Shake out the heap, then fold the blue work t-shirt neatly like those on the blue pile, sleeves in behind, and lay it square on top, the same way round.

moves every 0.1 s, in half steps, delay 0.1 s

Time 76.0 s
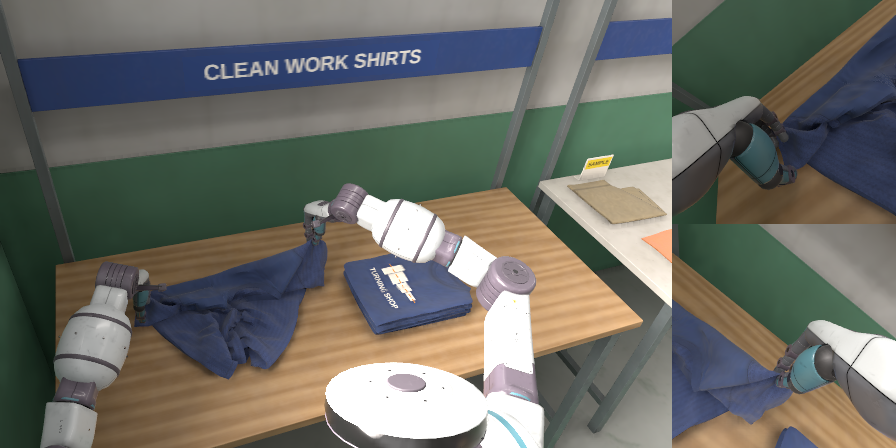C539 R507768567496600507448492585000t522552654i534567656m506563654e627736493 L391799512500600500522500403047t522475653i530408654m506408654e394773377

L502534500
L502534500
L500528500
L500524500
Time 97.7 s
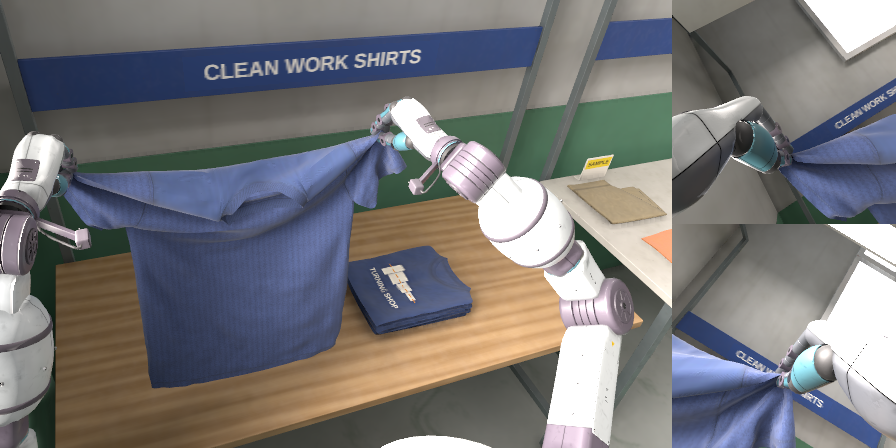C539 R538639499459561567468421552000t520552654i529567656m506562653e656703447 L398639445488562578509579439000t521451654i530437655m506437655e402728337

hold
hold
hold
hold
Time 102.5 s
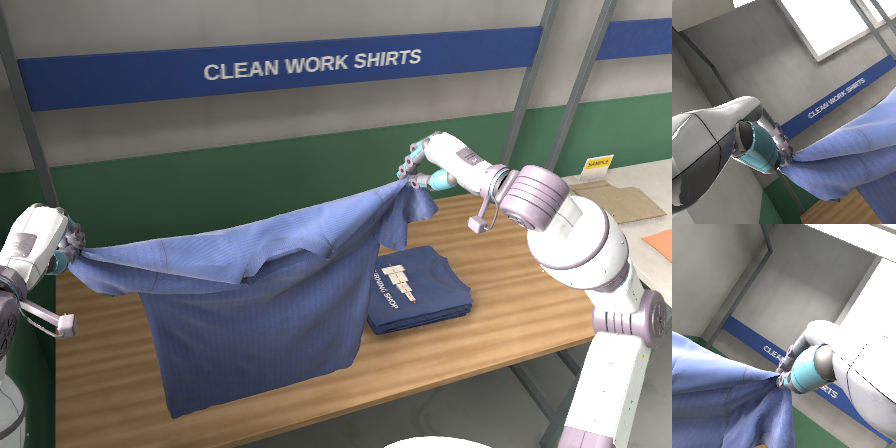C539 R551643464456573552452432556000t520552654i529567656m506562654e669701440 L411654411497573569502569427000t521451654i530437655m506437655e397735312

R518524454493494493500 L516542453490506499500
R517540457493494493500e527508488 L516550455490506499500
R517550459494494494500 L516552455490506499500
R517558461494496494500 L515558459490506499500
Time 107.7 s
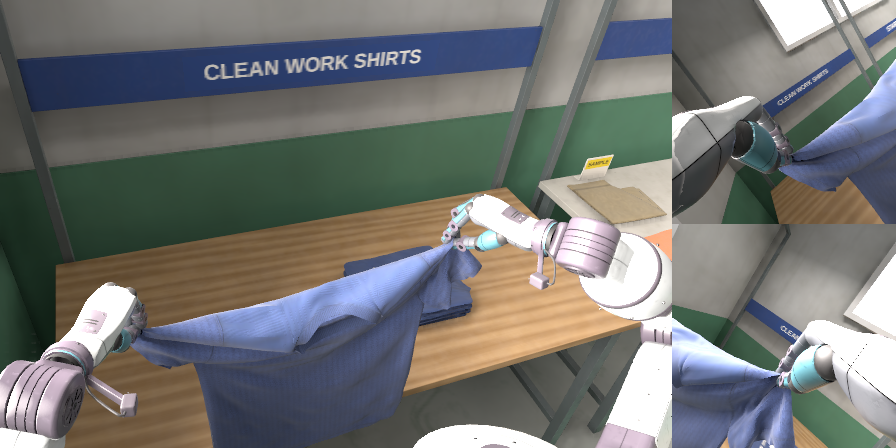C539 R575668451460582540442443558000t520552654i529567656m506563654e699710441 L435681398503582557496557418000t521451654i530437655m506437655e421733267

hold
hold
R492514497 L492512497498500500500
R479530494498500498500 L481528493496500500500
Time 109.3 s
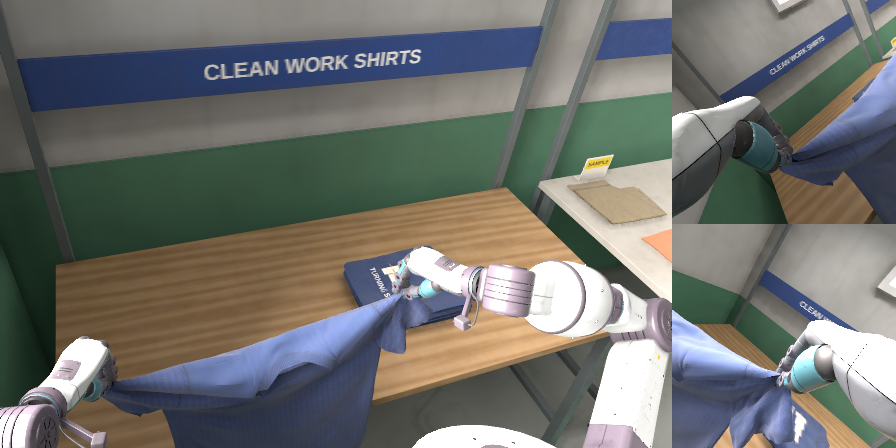C539 R556707454470590532439456566000t520552654i529568656m506563654e689718450 L418718397501590545499545410000t521451654i530437655m506437655e433724246

R483570533498502496500 L486566527494498498500
R481570538498502496500 L482566531494496498500
R481570542496502498500 L483566537496496500500
R479570544496502498500 L481564542496496500500
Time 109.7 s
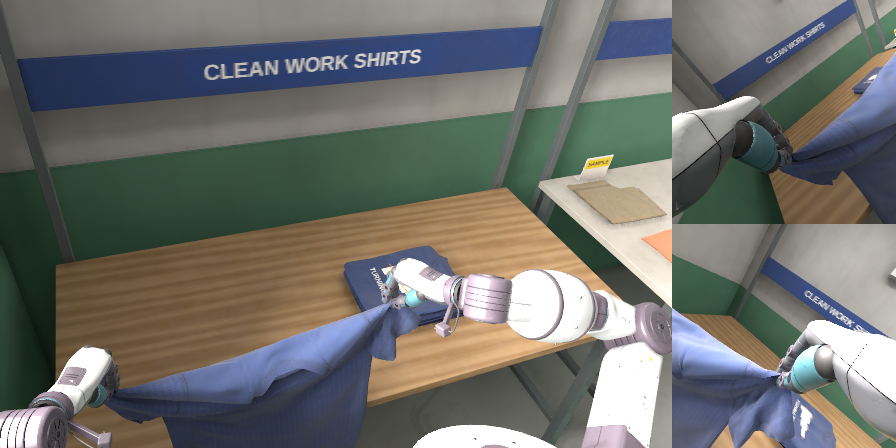C539 R552722461473591531439459568000t520552654i529568656m506563654e688725451 L415731402500591541501541409000t521451654i530437655m506437655e431724249

R480570546498504496500e493530509 L481562544496498500500
R478566548498504496500 L480560546496498500500
R478562550 L480558546496496500500
R478562552498502498500 L480556548494496500500
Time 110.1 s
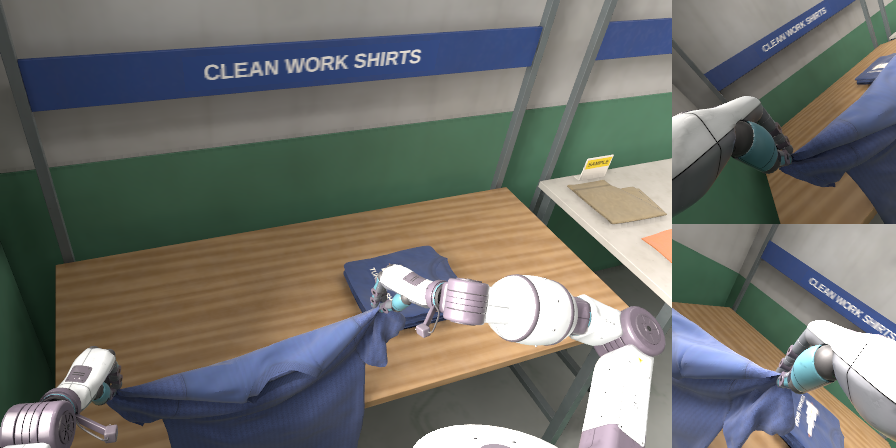C539 R548735470476592529440462570000t520552654i529568656m506563654e686732453 L411744411500592538503538408000t521451654i530437655m506437655e427727256

R480558552498502498500 L482550550
R480552554496502498500 L480546550496498502500
R478548552498502498500e483516507 L480542548496496502500
R478542552498504496500 L482536548
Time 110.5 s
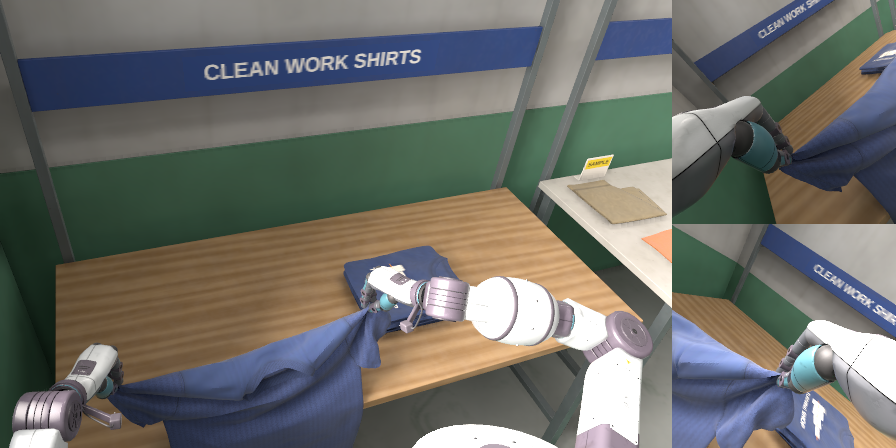C539 R544747481477594527440465572000t520552654i529568656m506563654e683739455 L407755421499594535504535406000t521451654i530437655m506437655e421734266

R478538554500504498500 L482534550500496500500
R478538556500504500500 L480534550500496500500
R478538556 L480534554500496500500
R478536556500504500500 L480534554500496502500
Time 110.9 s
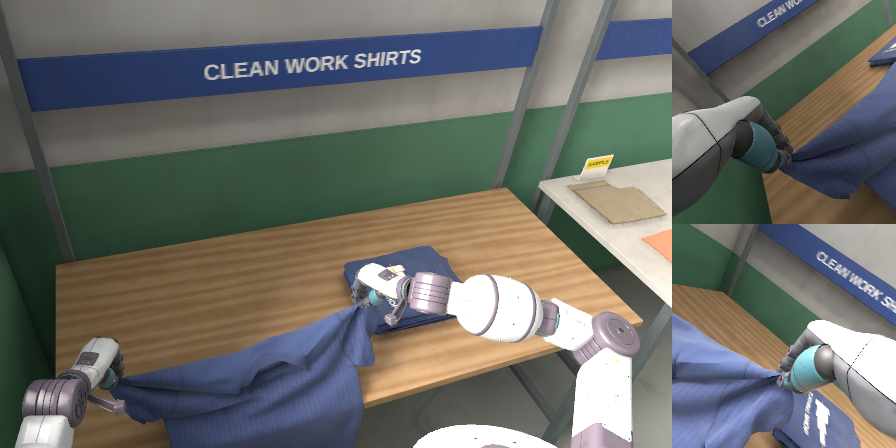C539 R539755493479594527442466574000t520552654i529568656m506563654e679742457 L403762432498594534507534406000t521451654i530437655m506437655e418742277

R479536558502504500500e475514510 L480534556500496502500
R475534560502504502500e475514510 L478532556500494502500e492536555
R475534562502504502500e475516508 L477532558
R475532564500504500500e467516511 L477526560502496500500
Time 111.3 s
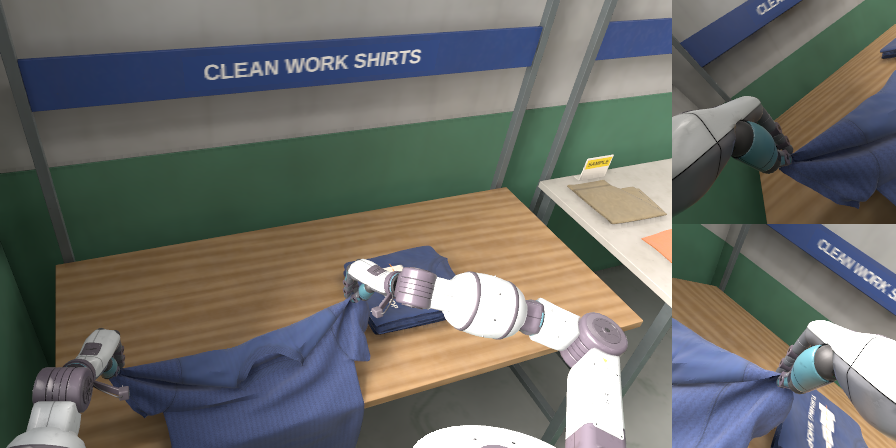C539 R534762505480594527444466575000t520552654i529568656m506563654e674746460 L398769443497594534509534406000t521451654i530437655m506437655e415751289

R475534564500504500500e467516511 L477530562500496500500
R473532566502504500500e463516511 L475528562500496502500
R473526568502504502500e465514509 L475524564500496502500
R475528570502504502500e463514509 L475526564502496502500
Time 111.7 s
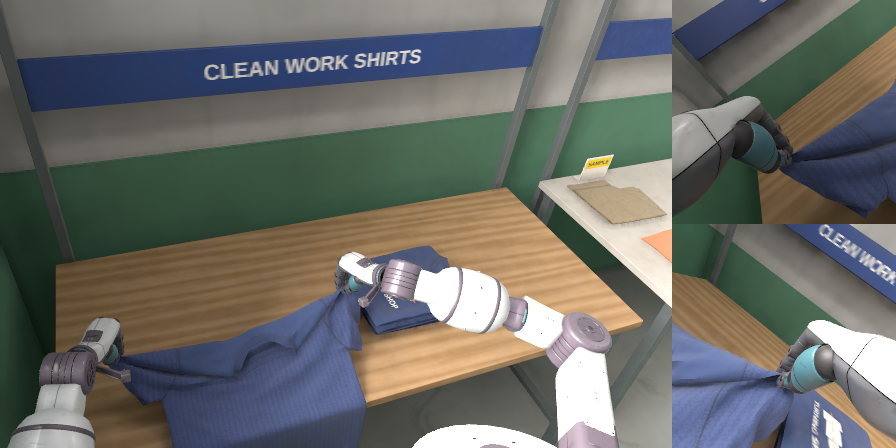C539 R529769519481594528445466577000t520552654i529568656m506563654e667749462 L393775456496594533511534407000t521451654i530437655m506437655e414758303

R474524572502504500500e459512509 L475522568502496502500
R472524572502506500500e455510510 L473522568500496502500
R470522573e451506510 L473518570500494502500
R470520575502504500500e447502510 L471516570
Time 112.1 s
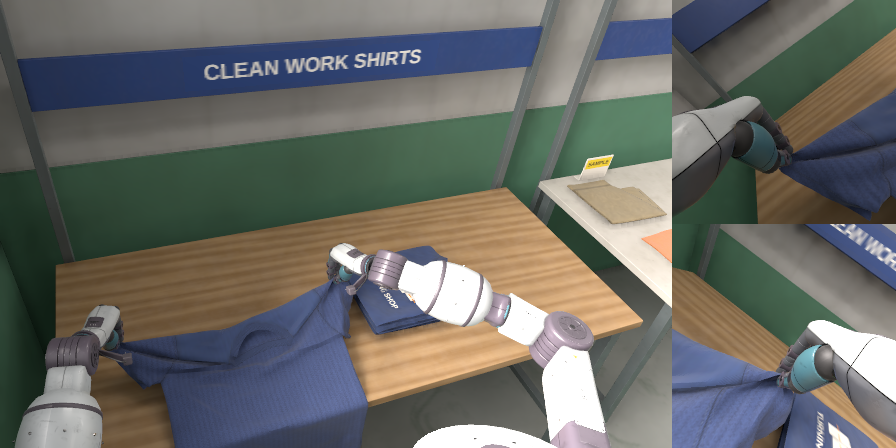C539 R523774533482594528448466579000t520552654i529568656m506563654e658751464 L388780470496594533514534407000t521451654i530437655m506437655e415764318

R470514579502504500500e444504508 L472514572502496502500
R470512577502504502500e444506506 L472512572502496500500
R473510570500504502500e444500506 L475510566500496500500
R477506560e450498504 L478506556500496502500
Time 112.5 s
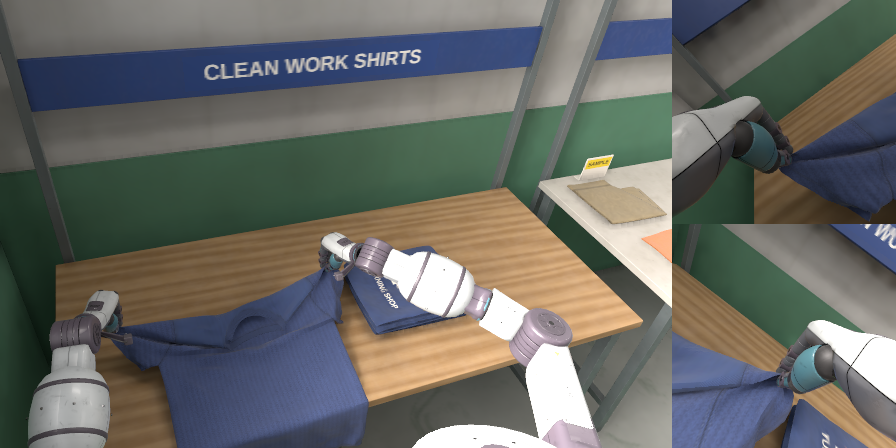C539 R517777549482594529450466580000t520552654i529568656m506563654e646752466 L382783485495594534516534407000t521451654i530437655m506437655e419767335

R484502545502504500500e460498503 L483502541
R488500531e470498502 L488500529
R493500515 L495500516
R498498506 L498498506502498502500
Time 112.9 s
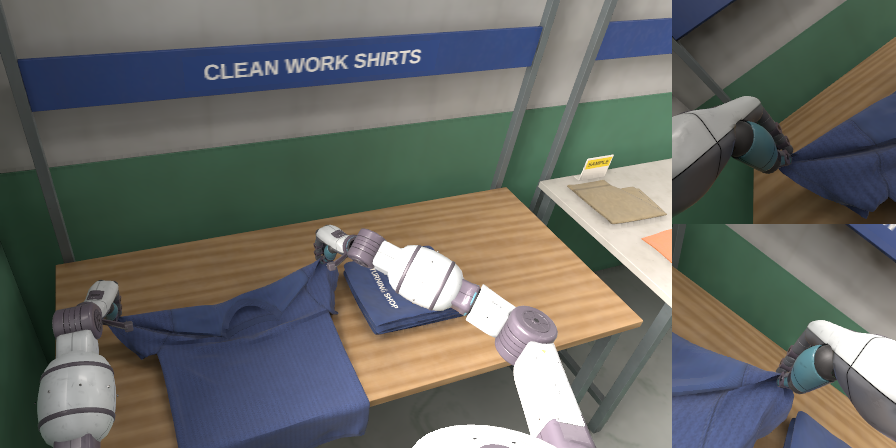C539 R514778558483594529451467581000t520552654i529568656m506563654e637752467 L379784493494594533517534407000t521451654i530437655m506437655e422767346

R500500500502500502500
L500500498
hold
hold
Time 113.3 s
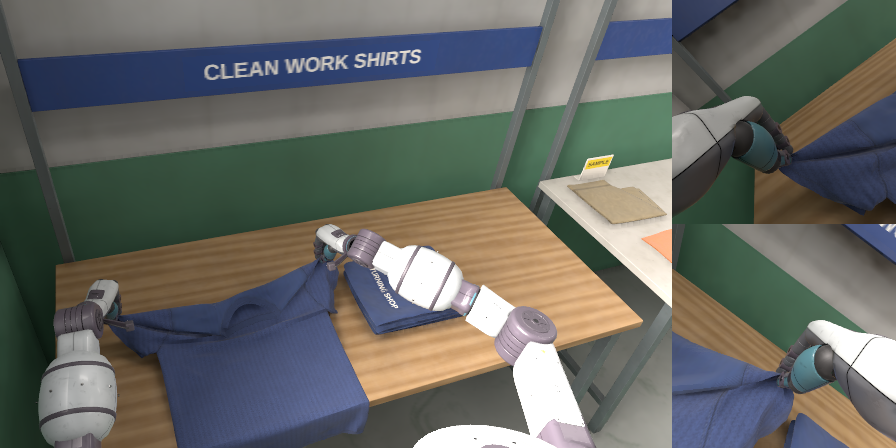C539 R514778558482594530452465580000t520552654i529568656m506563654e637752467 L379783493493594534518535408000t521451654i530437655m506437655e422767347

hold
hold
R502500500
hold
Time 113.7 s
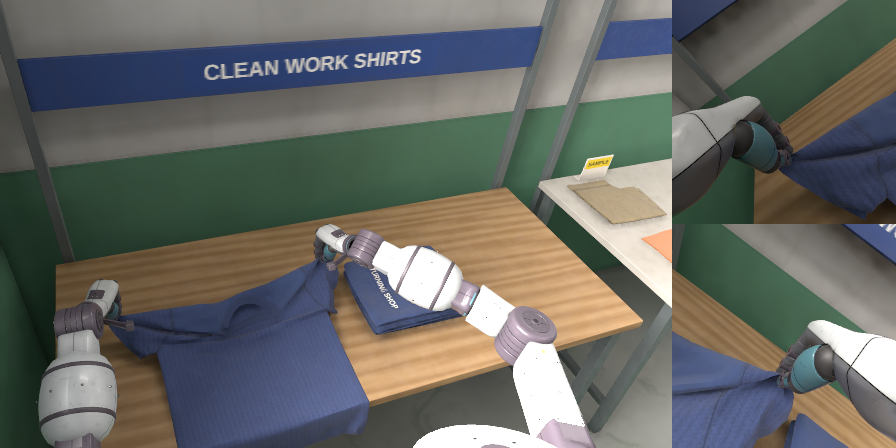C539 R514778558482594530452465580000t520552654i529568656m506563654e637752467 L379783493493594534518535408000t521451654i530437655m506437655e422767346

R502500502
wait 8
B504500500
B516500500
B532500500
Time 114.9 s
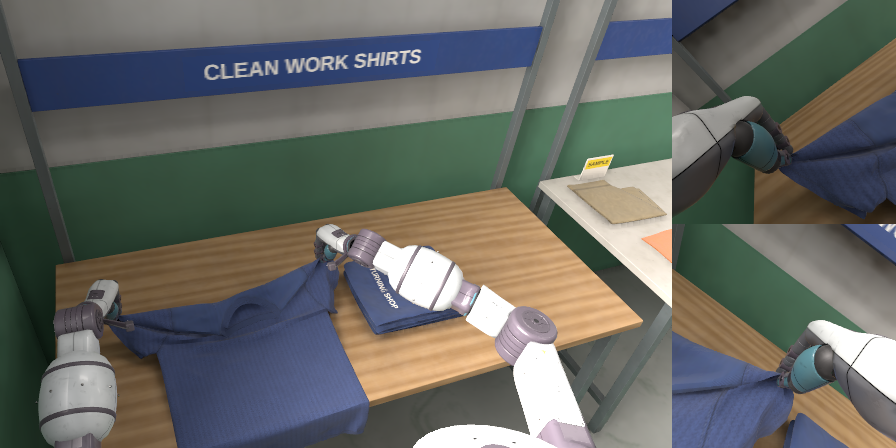C539 R514778559482594530452465580000t520552654i529568656m506563654e637752467 L379783493493594534518535408000t521451654i530437655m506437655e422767347

B546500500
R497514510498500498500 B554500500
L496508506498500498500 B554500500
L500498500 B546500500
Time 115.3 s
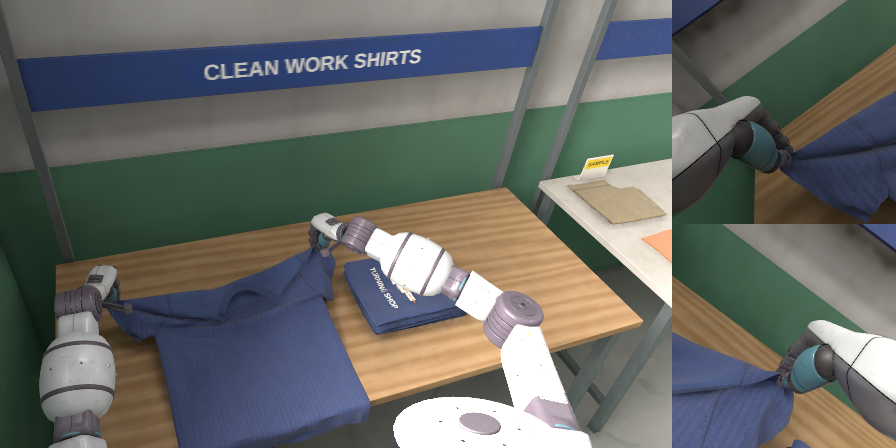C539 R508779574482594530452465580000t520552654i529568656m506563654e631752482 L373784509493594534518535408000t521451654i530437655m506437655e416767362

B531500500
B513500500
hold
hold
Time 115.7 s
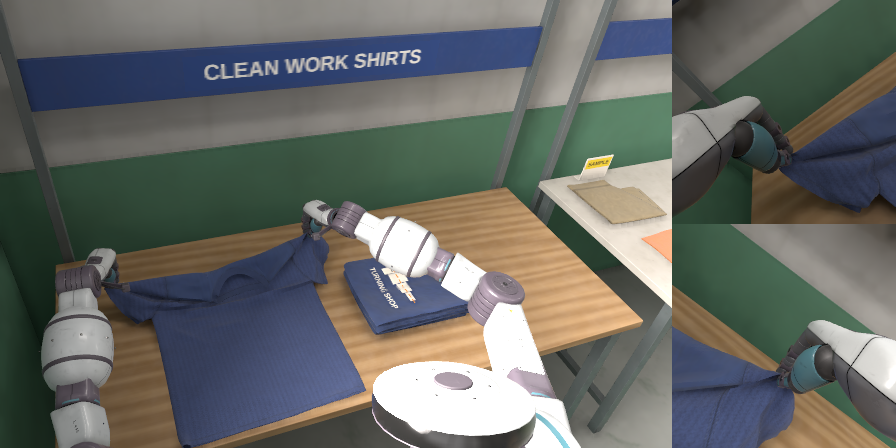C539 R503779589483594529451466581000t520552654i529568656m506563654e626752496 L368785523494594533518534408000t521451654i530437655m506437655e411767376

hold
hold
hold
hold
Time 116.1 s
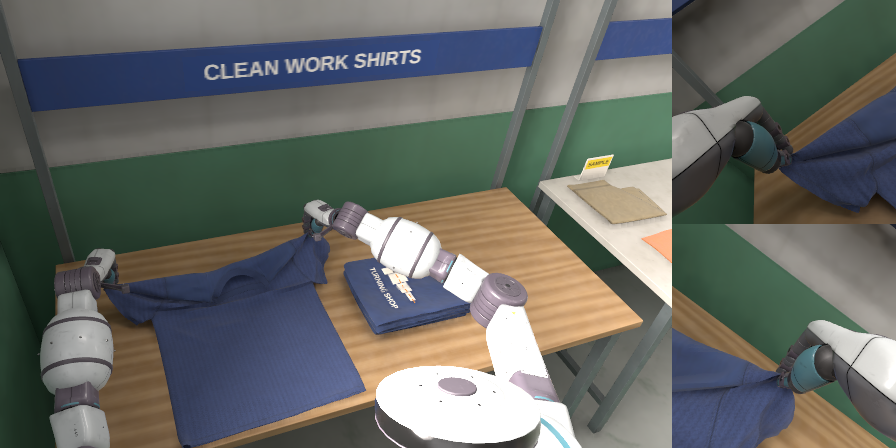C539 R504778586483594530451466580000t520552654i529568656m506563654e627752495 L369783521494594534518534408000t521451654i530437655m506437655e411767375

hold
hold
hold
hold
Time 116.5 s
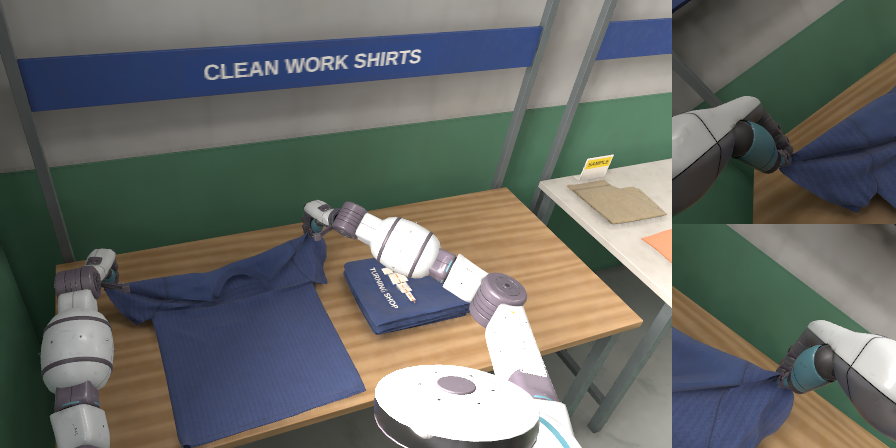C539 R503778587483594530451466580000t520552654i529568656m506563654e627752495 L369783521494594534518534408000t521451654i530437655m506437655e411767375

hold
hold
hold
hold
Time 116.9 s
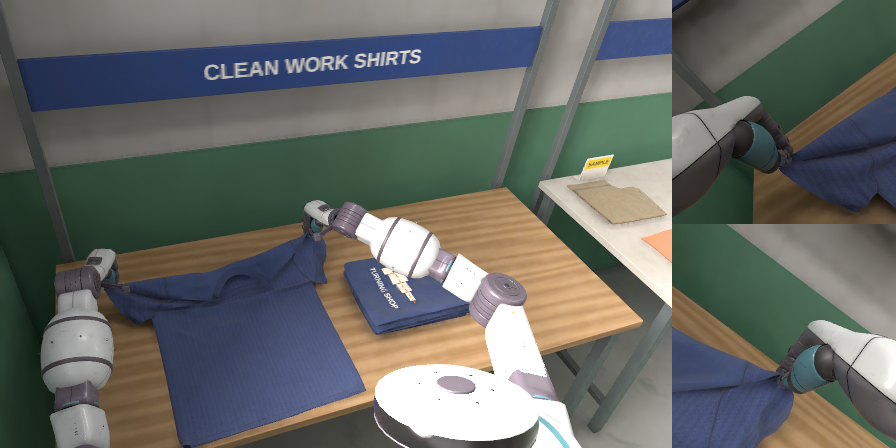C539 R503778587483594530451466580000t520552654i529568656m506563654e626752495 L369783522494594534518534408000t521451654i530437655m506437655e411767375

hold
hold
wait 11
R498506504 L498506504
R497516508 L496512506498500500500
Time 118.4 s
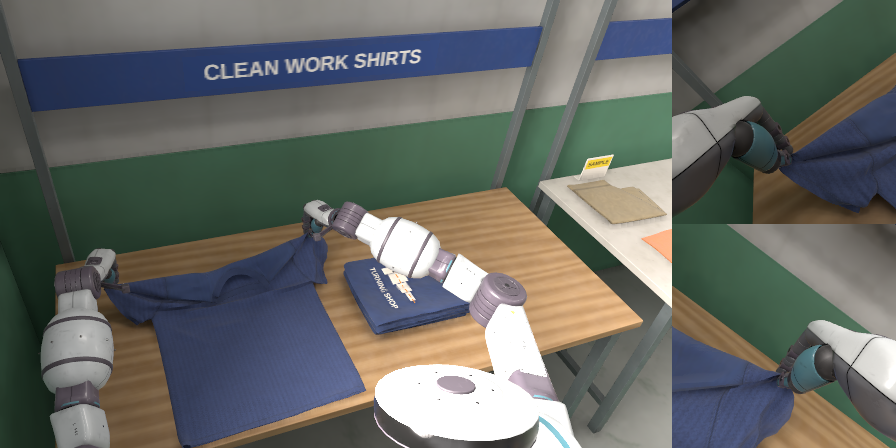C539 R503778587483594530451466580000t520552654i529568656m506563654e627752495 L369783522494594534518534408000t521451654i530437655m506437655e411767375

R493528513498502498500 L495522512496500500500
R493534517 L493528515496500500500
R491536517498502500500 L493532515496500498500
R493538517498504500500 L493532515496500498500
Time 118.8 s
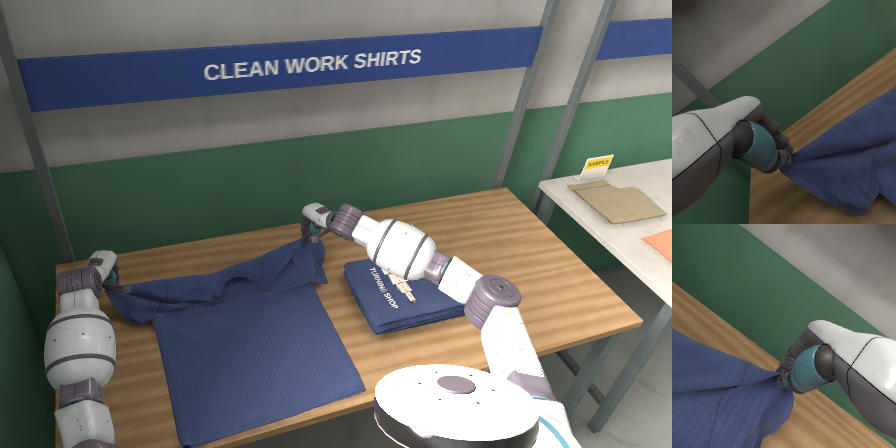C539 R502784590484594529452467581000t520552654i529568656m506563654e624754495 L367788524494595532518532407000t521451654i530437655m506437655e412768378

R493538515 L495530512494500500500
R493538515498502498500 L495530512
R493538515498502498500e476508500 L495532510494498500500
R493538515498504498500e478506498 L495532510494498498500
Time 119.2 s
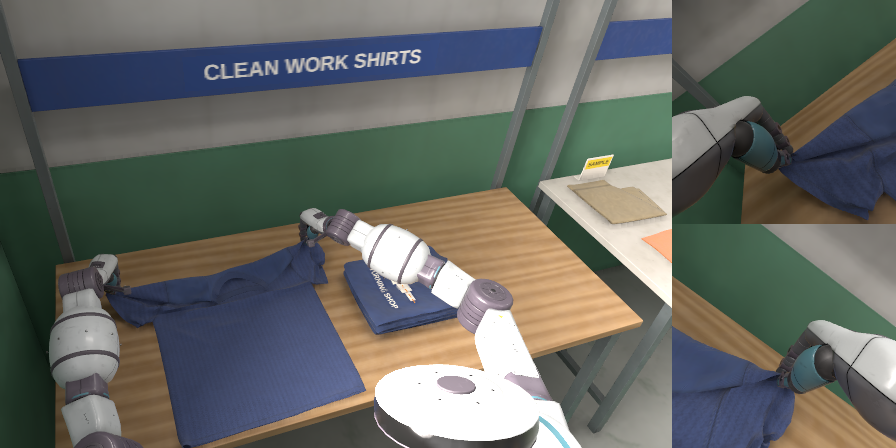C539 R501792593484595527453469583000t520552654i529568656m506563654e619757494 L366795527495596528518529406000t521451654i530437655m506437655e414769383

R495538514498506498500 L495532508494500498500
R495538512498506498500 L497532508494500498500
R497536512498506498500 L496530506492500501500
R495530510498504498500 L496524506494500500500
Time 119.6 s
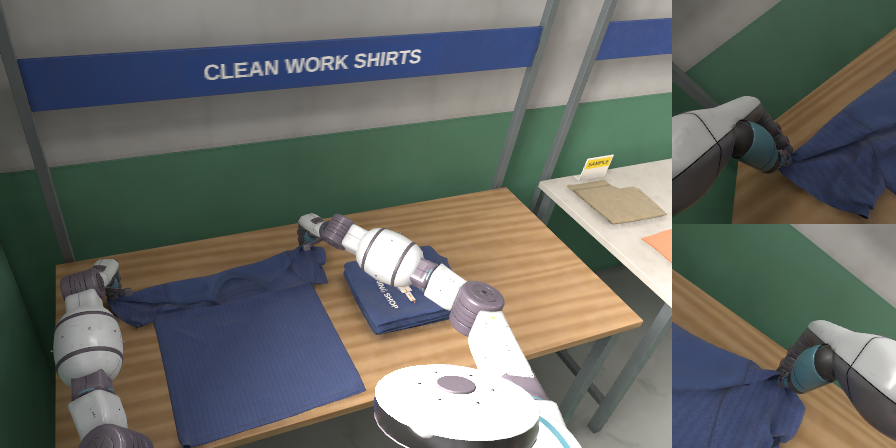C539 R500800596487596526456471585000t520552654i529568656m506563654e615759494 L365802528496597524519524405000t521451654i530437655m506437655e417770388

R496520506498504498500 L498518504496500500500
R498514504 L498514502496500498500
R498508502500502500500
L500502500
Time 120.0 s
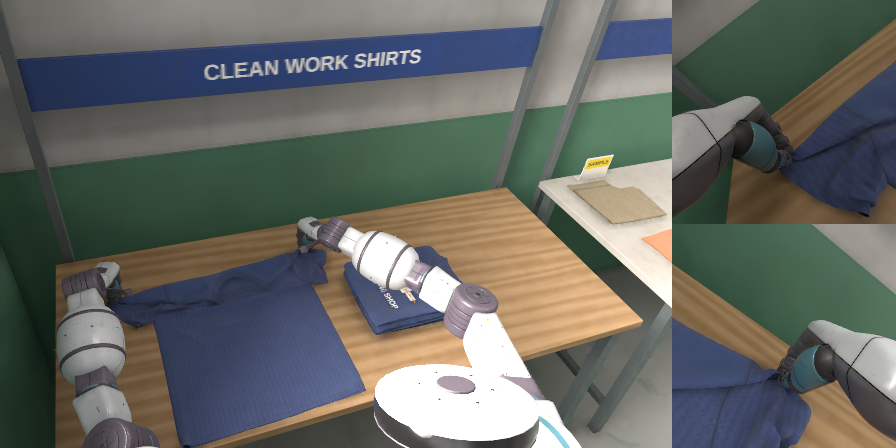C539 R499804597488596525458472586000t520552654i529568656m506563654e611761493 L365805529496598520519521404000t521451654i530437655m506437655e418770391

hold
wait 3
Rt505531486i500475489 Lt504469486
Rt503519492i500485494m501499498 Lt503481492i499509496m500502497
Rt502494499i501508500m500513500 Lt501504498i500489501m499487500
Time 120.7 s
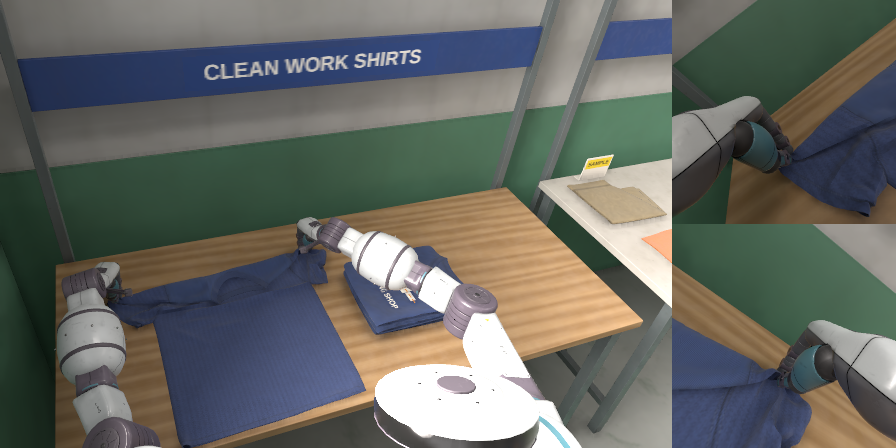C539 R499804597488596525458472586000t520553654i529568656m506563654e611761493 L365805529496598520519521404000t521451654i530437655m506437655e419769392

Rt501478500i501518499m500519501 Lt501520500i500477500m500481500
Rt501473500i500520499m500524501 Lt501525501i500475500m500476501
Ri500516498 Li500482499m500484500
Rt500490500i500507499m500508500 Lt500508500i500493499
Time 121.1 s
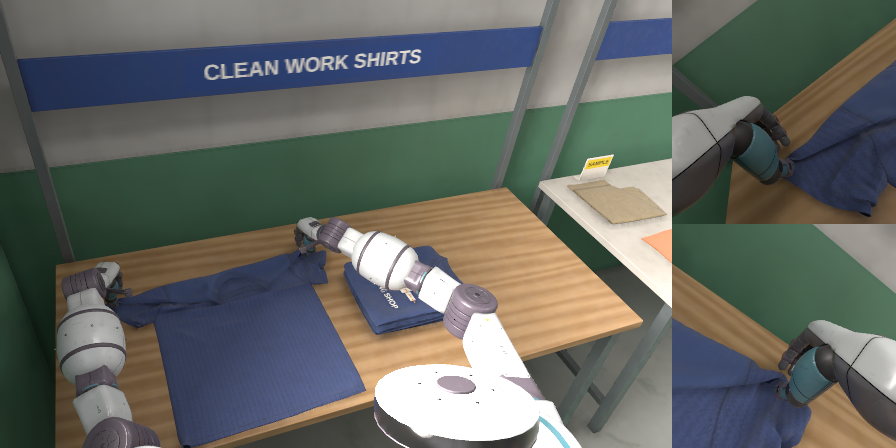C539 R499804597488596525458472586033t522532653i530586655m506585655e611761493 L365805529496598520519521404034t521469653i530415655m506415655e419769392

Rt500498500i500502500 Lm500498500
hold
Ri500499500
Ri500499500
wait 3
R502474498 L502476500
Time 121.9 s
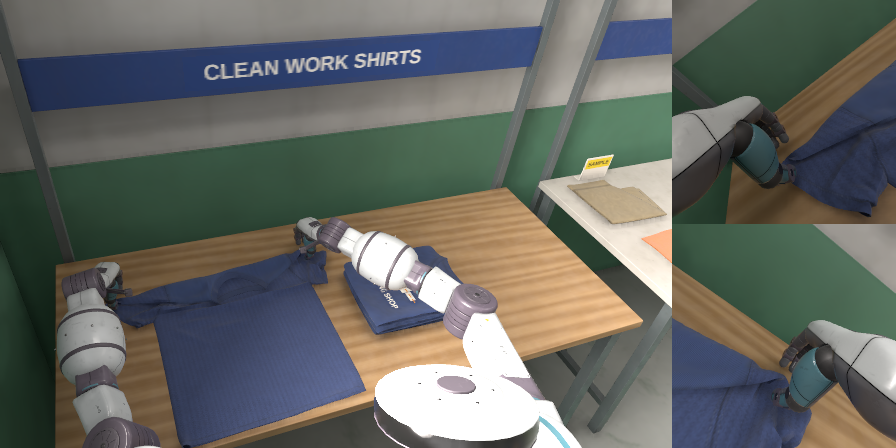C539 R499804597488596525458472586042t522527653i530589655m506589655e611761493 L365805529496598520519521404042t522474653i530411654m506411655e419769391

R502448498e506472506 L504452498
R504430496500498500500e509460507 L506436496
R505434492498496500500 L506438494
R507438489498492500500 L509442493502504500500e489476489
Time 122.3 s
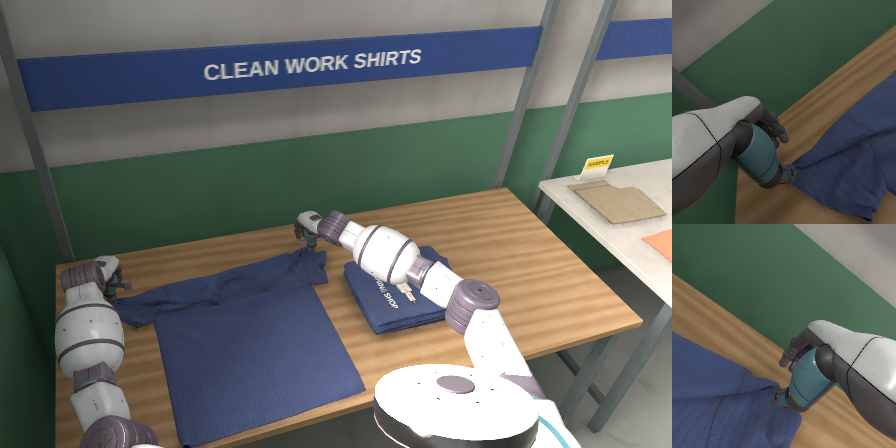C539 R499796597488596525457472586042t522527653i530589655m506589655e612757494 L366798528496598520519521404042t522474653i530411654m506411655e418767391

R507442485498486500500 L513444493504508502500e489480483
R510444479498482498500 L517444491506510502500e488486481
R512442475498482500500 L521444490506510500500
R514452475498486500500 L521454488504508500500
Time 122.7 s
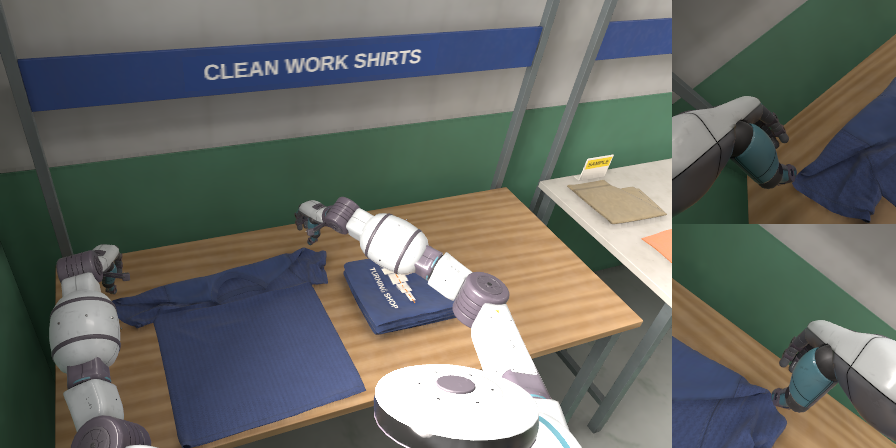C539 R501783593486596523450473582042t522527653i530589655m506589655e616751495 L368786527496597523514523404042t522474653i530411654m506411655e415763388

R510466479498488500500 L517466493504506500500
R505482490 L512482497
R502494498
hold
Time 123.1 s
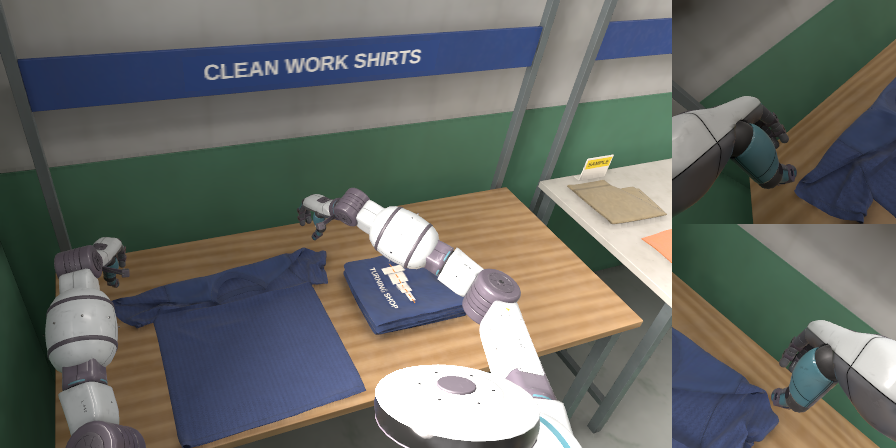C539 R503776589485596521443474578042t522527653i530589655m506589655e622749495 L372778525497597526510526404042t522474653i530411654m506411655e414762385

hold
hold
R493500491498498500500t500502500i500499500m500498500 L514500503t500498500m500502500
R485502483498496500500t500503500i500498500m500499500 L529500506i500499500m500501500
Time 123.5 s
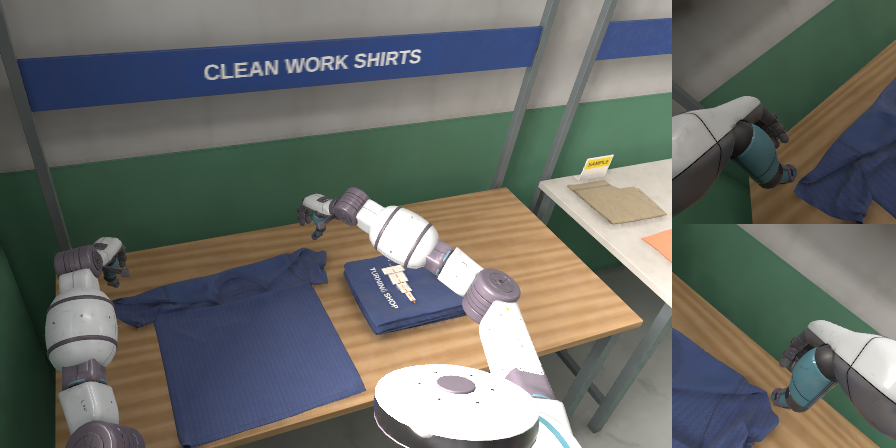C539 R503776589485597521443474578042t522527653i530589655m506589655e622749495 L372778525497597526510526404042t522474653i530411654m506411655e414762385

R474504472498494498500t500510498i500494499m500497499 L547504510498500500500t500493499i500503500m500502499
R467506468500492498500t500501500i501500500m500499500 L557504512t500499500i500500501m500501500
R465510465498490498500t500506499i500497499m500497499 L565506513498498500500
R469514466498492498500t500496501i500502501m500500501e490500501 L561506511498498500500t500494499i500504499m500503500e498502496
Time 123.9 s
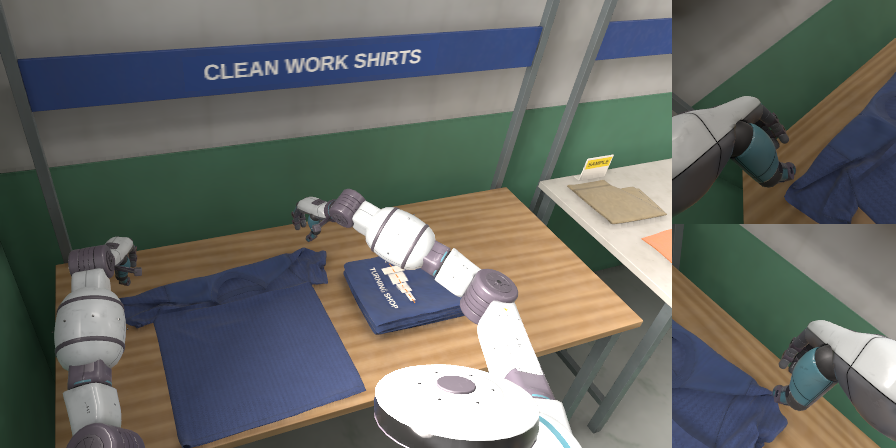C539 R498776584484597519440475576032t522533652i530585654m506587654e620749495 L381779527497597525510525404036t522469653i530412654m506413654e414764385

R471516468498492498500 L561508513t500501500i500502499m500501500
R472516470498490498500 L557510514498500498500t500501500
R472520474498490498500 L557512514496500498500i500499501m500499500
R472522476498490498500 L553516512
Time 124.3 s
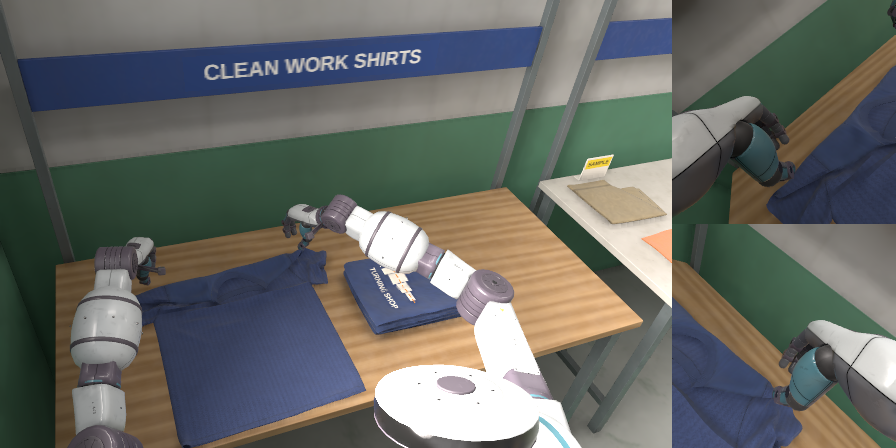C539 R492779577485597517435477572037t522530653i530587655m506587655e617750495 L393780530497597524511524404034t522469653i530414654m506414654e414765384

R476524478498492498500 L551516510
R478522482498492498500 L549518510498500498500
R481524483498492500500 L547516510
R481526485498492500500 L545518510496500500500e505502510
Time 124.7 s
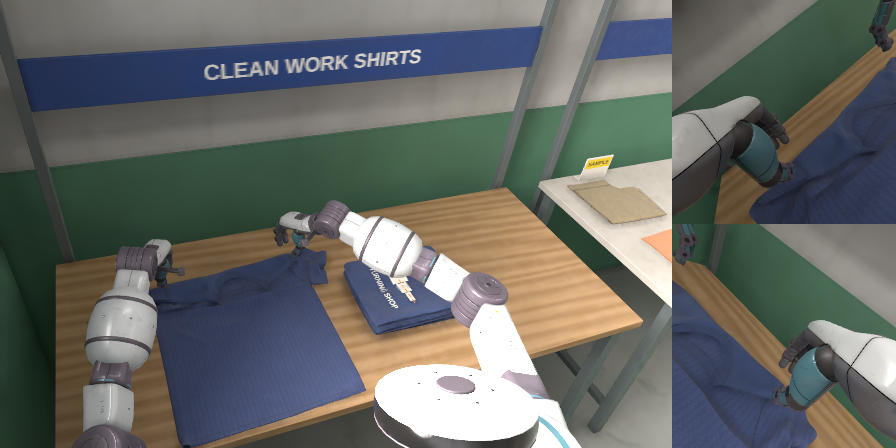C539 R487784573485598515430479568037t522530653i530587655m506587655e614753495 L404784532497598522512522403036t521470653i530413655m506414654e415767386

R483530487498494498500 L541524511
R483532487498494498500 L541530511498500500500
R485540487498494498500e492514497 L539542509498500498500
R487542491498494498500e492514497 L535546509496500498500
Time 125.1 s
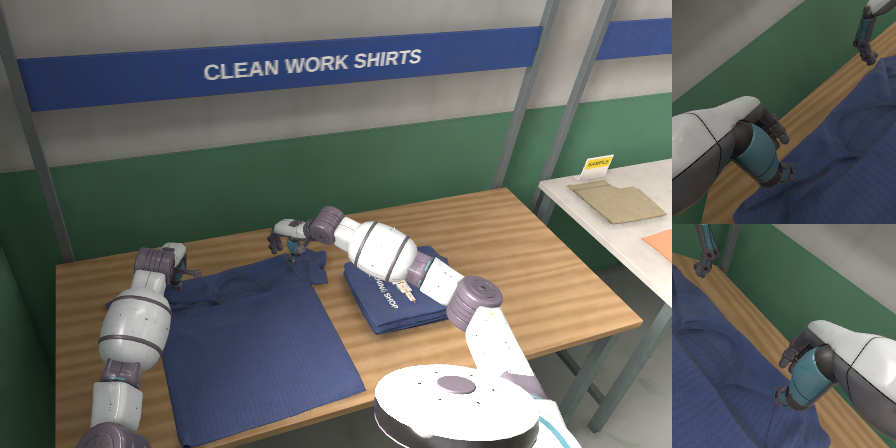C539 R483790570485598513427481565037t522530653i530587655m506587655e612756494 L413788534497598520512520403036t521470653i530413655m506414654e416769387

R489538493e490510499 L531546508
R492534495498496498500 L525540506498500500500
R494526496 L516532505498500500500
R496520496 L512522503
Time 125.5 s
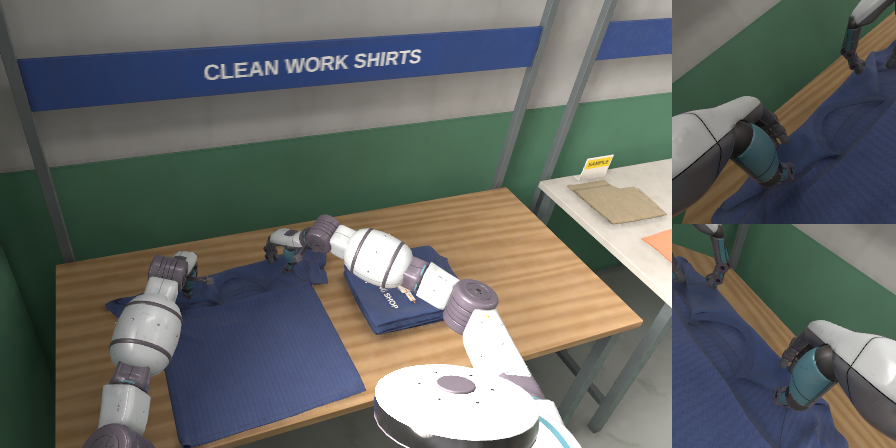C539 R481798568486598511424482563037t522530653i530587655m506587655e610758494 L419798535498598518512518402036t521470653i530413655m506414654e418772388

R500512498 L506514502
R500504500
hold
R500498500500498500500
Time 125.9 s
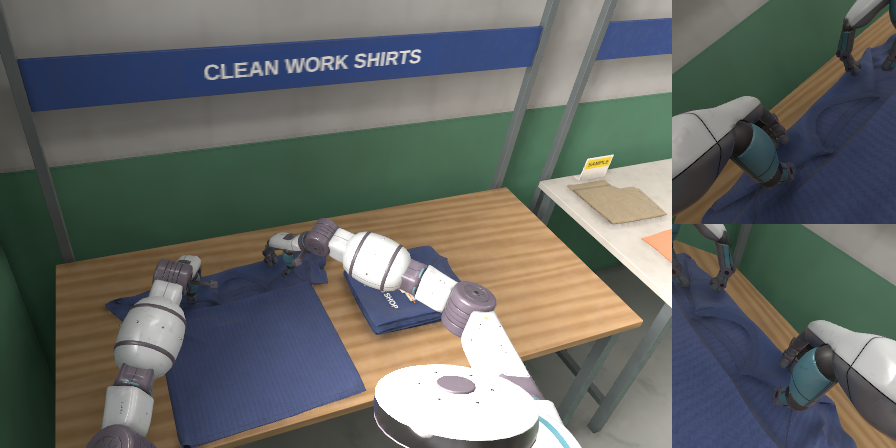C539 R480801568486599510424483562037t522530653i530587655m506587655e609760494 L421801536498598517512517402036t521470653i530413655m506414654e418774389

R500500500
hold
R500502500
R500510502498500494500 L498508502494500498500
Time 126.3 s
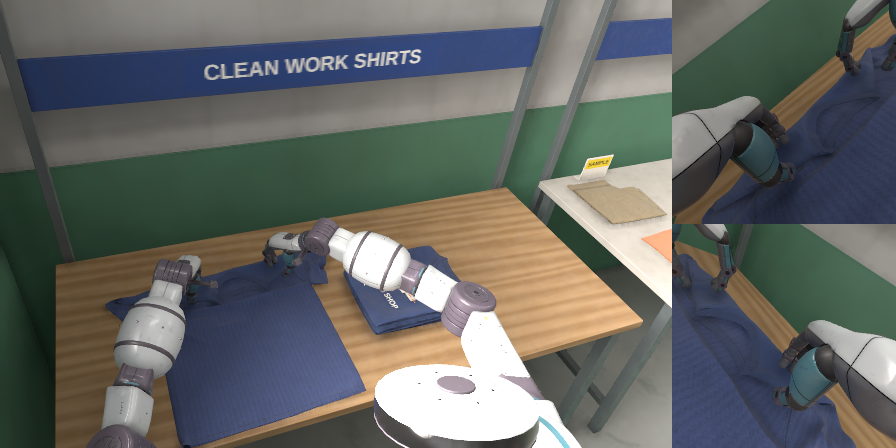C539 R480801568486599510423483562037t522530653i530587655m506587655e609760494 L421801536498598517512517402036t521470653i530413655m506414654e418774389

R498518502493500491500 L498518502488500499500
R496522502491502489500 L500526504486500497500
R498524502491502489500 L500526504486498497500
R498518502493500491500 L502520504488498499500
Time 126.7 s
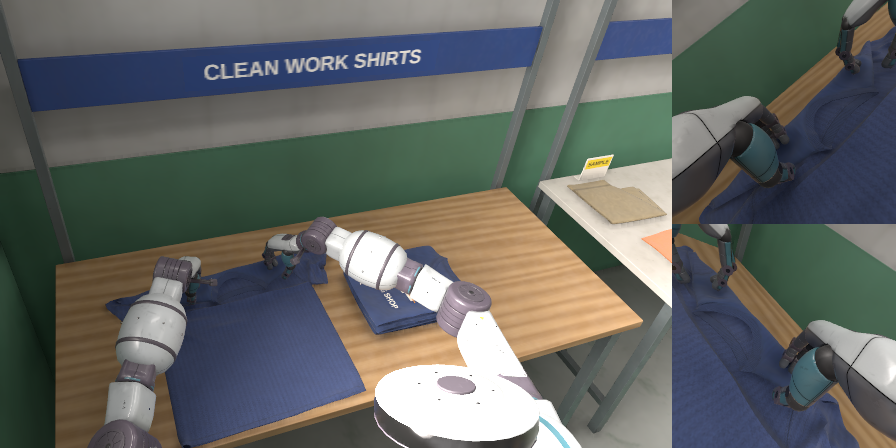C539 R480804568491599506423489563037t522529653i530587655m506587655e605759493 L420804536499599511512511401036t521470653i530413655m506414654e420773392

R500514502493500493500 L500512502490500501500
L502508500
R500504500500500498500 L500502500498500500500
Rm500500499
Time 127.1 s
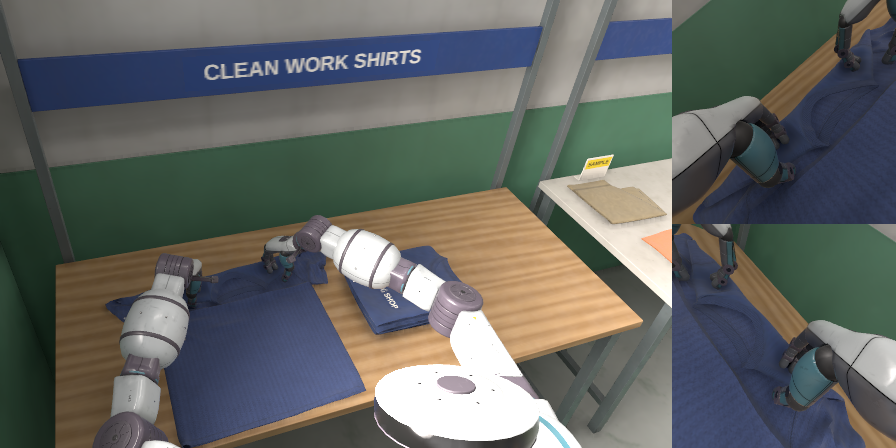C539 R480806568497600502423496563037t522530653i530587655m506587655e600759492 L421807536499600504512504401036t521470653i530413655m506414654e422773396

hold
Ri500499499
hold
L500502500
hold
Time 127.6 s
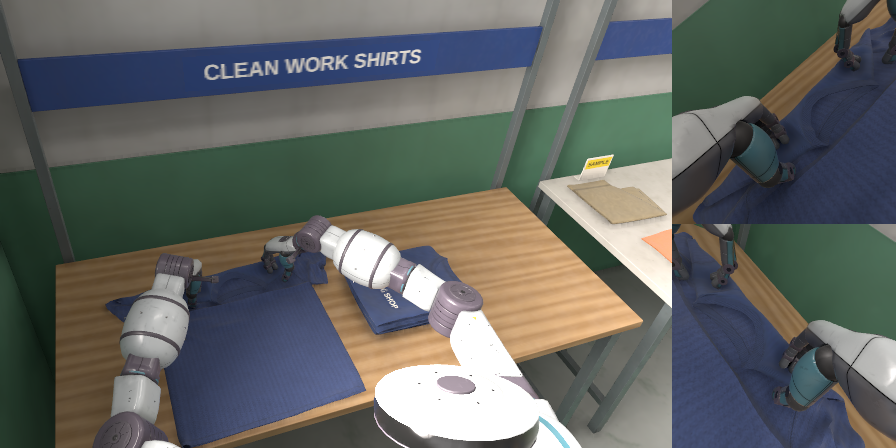C539 R480807568497600502423496563037t522529653i530586654m506587654e600759492 L421807536499600504513504401036t521470653i530413655m506414654e422773396

Rt499500500 L500504500
hold
R500504500m500499501 L500504500
Ri500500501
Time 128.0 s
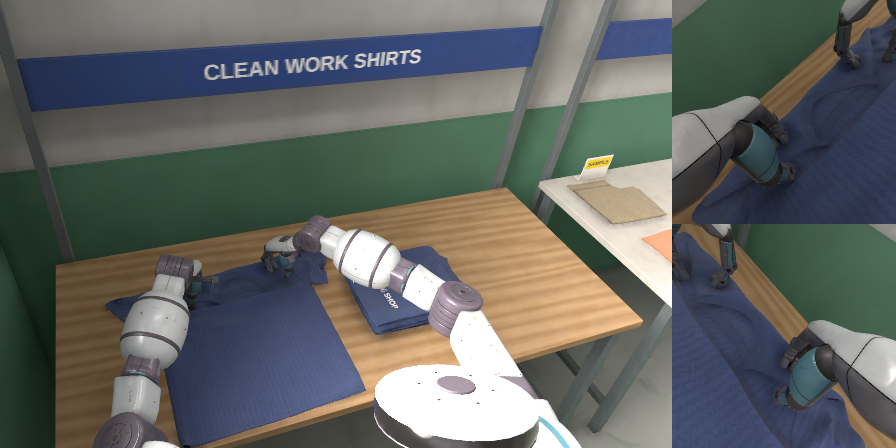C539 R480807568497600502423496563037t521530653i530586654m506587654e600759492 L421808536499600504513504401036t521470653i530413655m506414654e422773396

R500502500 L500504502
hold
hold
hold
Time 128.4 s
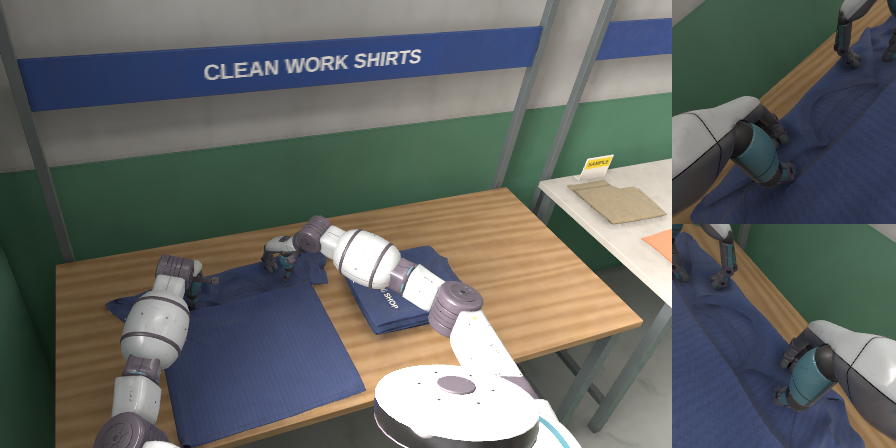C539 R480807568497600503423496563036t521530653i530586655m506586655e600759492 L421808536499600504513504401036t521470653i530413655m506414654e422773396

hold
Rt500502500i500497500m500497500 Lt500499500i500503499m500501500
Rt500505500i500493500m500494500 Lt500496500i500506499m500505500
Li500506500
Rt500505500i500493499m500494499 Lt500496500m500505500
Rt500504500i500493499m500494499 Lt500497500i500504500m500505500
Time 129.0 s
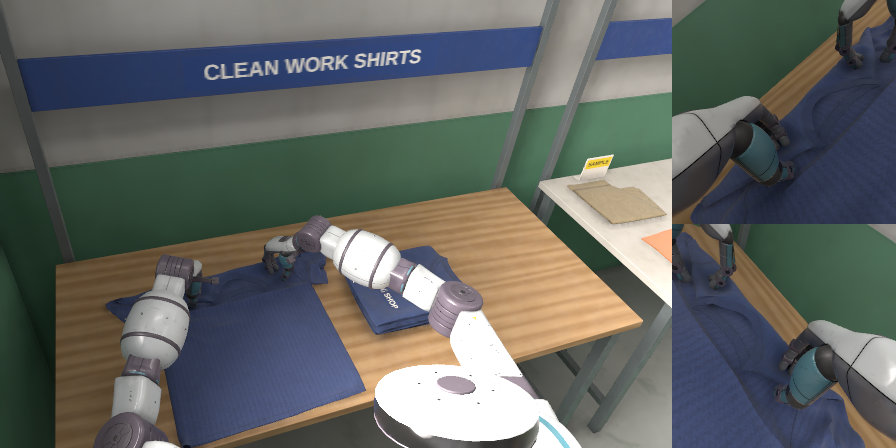C539 R480807568497600503423496563027t521534653i530581655m506581655e600759492 L421808536499600504513504401028t522467653i530419655m506418654e422773396

Rt500504500i500493500m500494500 Lt500497500i500505500m500505500
Rt500504500i500495500m500495500 Lt500497500i500505500m500505500
Rt500505500i500494500m500495500 Lt500496500i500505500m500505500
Rt500505500i500493500m500495500 Li500505500m500505500
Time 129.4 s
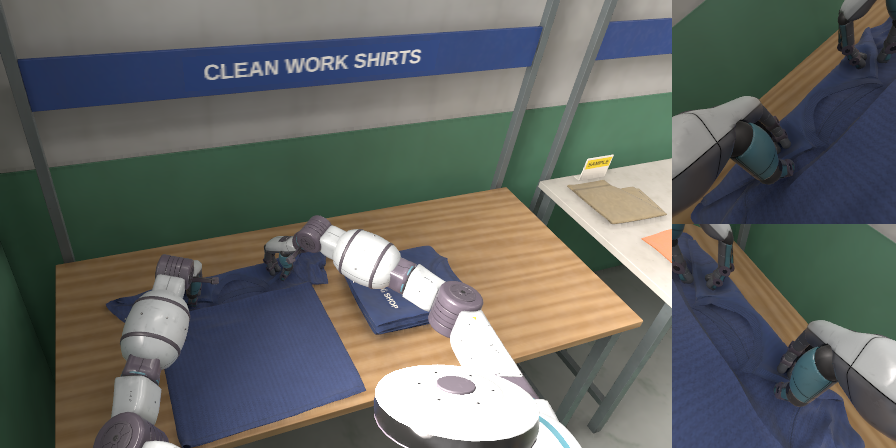C539 R480807568497600503423496563016t521538653i530575655m506574655e600759492 L421808536499600504513504401019t522464653i530424655m506424654e422773396

Rt500505500m500495500 Lt500496500i500505500m500505500
Rt500505500i500492499m500495500 Lt500496500i500505500m500505500
Rt500505500i500492499m500494500 Lt499496500i500506500m500505500
Rt500506500i500492499m500495500 Lt499496500i500506500m500505500
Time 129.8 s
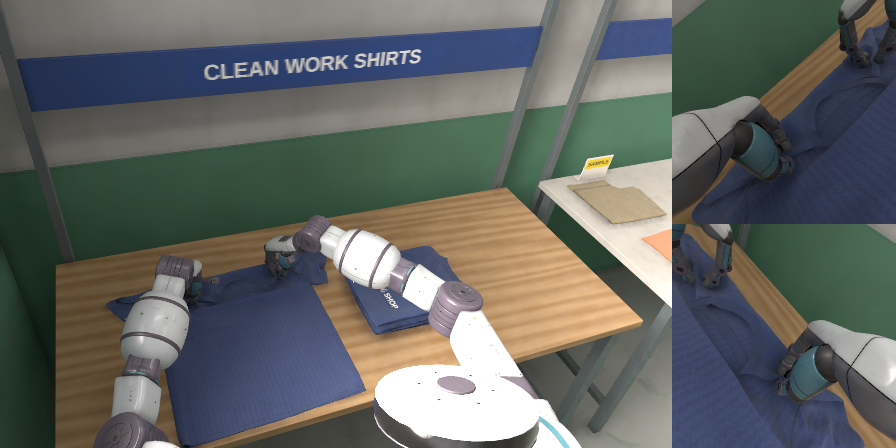C539 R480806568497600503423496563005t522543654i530568655m506569655e600759492 L421808536499600504513504401009t522460653i530430655m506430655e422773396

Rt500506500i500493499m500494500 Lt500496500i500506500m500505500
Rt500507499m500494499 Lt500495500i500506499m500505500
Rt500508498i500493498m500497499 Lt500495500i500505499m500505500
Rt501521493i499485495m501493497 Lt500495500m500504500
